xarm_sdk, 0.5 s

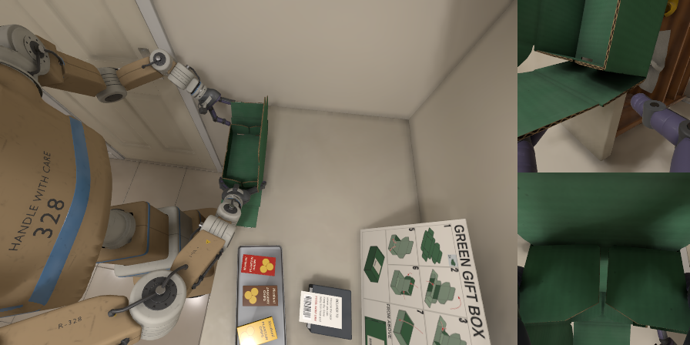R 438 111 874, 22 71 -67, -96 29 0, 126, tips 0 -80 142, 0 79 142. L 439 365 922, 62 -33 -71, -75 0 -66, 56, tips 0 34 146, 0 -38 147. Base. Camera 475 -223 1670, 3 41 -91, 99 -16 -4
right.set_servo_cartesian([437.6, 111.5, 873.7, -179.7, 48.0, -106.6])
right.set_gripper_position(850)
right.move_thumb(0.0, -80.2, 142.3)
right.move_index(0.0, 79.5, 142.3)
left.set_servo_cartesian([438.8, 364.7, 922.2, -137.1, -14.2, -102.7])
left.set_gripper_position(374)
left.move_thumb(0.0, 34.4, 146.0)
left.move_index(0.0, -37.7, 147.0)
base.move(0.0, 0.0, 0.0)

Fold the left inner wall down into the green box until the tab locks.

right.set_servo_cartesian([437.2, 111.9, 873.3, -179.9, 48.0, -106.6])
right.move_thumb(0.0, -81.0, 141.3)
right.move_index(0.0, 81.4, 141.0)
left.set_servo_cartesian([441.2, 367.7, 929.7, -139.5, 0.8, -117.4])
left.set_gripper_position(319)
left.move_thumb(0.0, 32.0, 146.1)
left.move_index(0.0, -32.5, 147.5)
base.move(-0.1, -0.1, 0.0)
